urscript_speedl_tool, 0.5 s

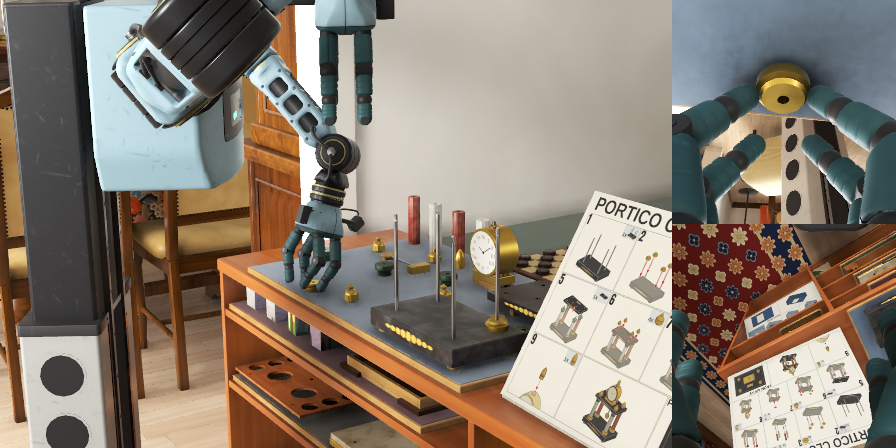R 8 179 1232, 0 100 0, 1 0 100, 112, tips 19 -66 131, 19 66 131, -19 66 131, -19 -66 131. L -65 568 1839, -27 94 -22, 61 -1 -79, 28, tips 18 22 131, 19 -23 132, -19 -21 131, -19 20 131. Base. Camera 603, -1 25 97, 100 2 0

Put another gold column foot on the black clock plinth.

speedl(in_tool([0.001, 0.000, 0.000, 0.00, 0.00, 0.00]), a=5) # right
rq_move(0) # right
set_thumb([0.000, 0.000, 0.000]) # right
set_index([0.000, 0.000, 0.000]) # right
set_middle([0.000, 0.000, 0.000]) # right
set_ring([0.000, 0.000, 0.000]) # right
speedl(in_tool([0.000, 0.000, 0.000, 0.00, 0.00, 0.00]), a=5) # left
rq_move(245) # left
set_thumb([0.000, -0.052, -0.026]) # left
set_index([0.000, 0.072, -0.045]) # left
set_middle([0.000, 0.067, -0.037]) # left
set_ring([0.000, -0.069, -0.039]) # left
set_base([0.000, 0.000, 0.000])
